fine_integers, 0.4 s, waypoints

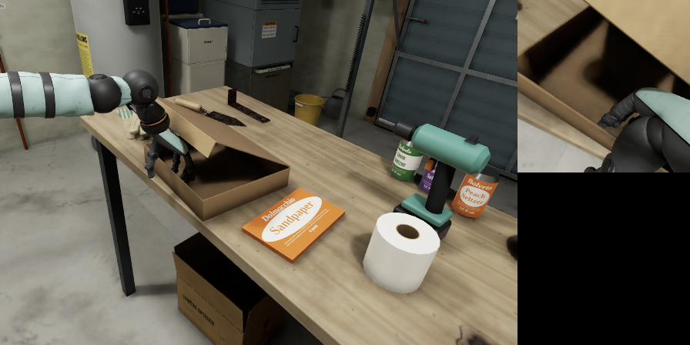R 416 -44 47, -32 4 -95, 94 -11 -32, 59, tips 16 20 125, 24 87 129, 5 101 124, -16 103 122, -39 101 104. Base. Camera 46 -722 536, 62 58 -53, 72 -69 9
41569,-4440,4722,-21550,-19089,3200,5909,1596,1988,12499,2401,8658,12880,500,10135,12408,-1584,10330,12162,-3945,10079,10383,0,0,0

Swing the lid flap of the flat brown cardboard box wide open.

41598,-4672,5402,-22924,-20457,996,8054,1549,12,12471,2482,9726,12567,500,9236,12509,-1545,9790,12155,-3868,9629,10570,-7,10,0
